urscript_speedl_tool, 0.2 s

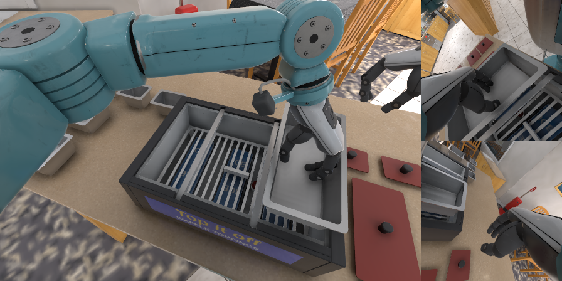R 350 270 334, 0 100 0, -58 0 82, 27, tips 15 26 125, 21 68 125, 4 67 125. L 152 313 211, -21 97 9, -89 -23 41, 39, tips 14 -35 124, 21 -95 125, 4 -84 126. Base. Head 0 50. Camera 456, 0 77 64, 100 0 0

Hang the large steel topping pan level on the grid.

speedl(in_tool([0.000, 0.000, 0.000, 0.00, 0.00, 0.00]), a=5) # right
rq_move(185) # right
set_thumb([0.000, 0.000, 0.000]) # right
set_index([0.000, 0.000, 0.000]) # right
set_middle([0.000, 0.000, 0.000]) # right
speedl(in_tool([0.014, -0.007, 0.035, -0.04, 0.17, 0.00]), a=5) # left
rq_move(0) # left
set_thumb([-0.001, 0.007, -0.002]) # left
set_index([0.000, 0.000, 0.000]) # left
set_middle([0.000, 0.000, 0.000]) # left
set_base([0.000, 0.000, 0.00])
set_head([0.00, 0.00])
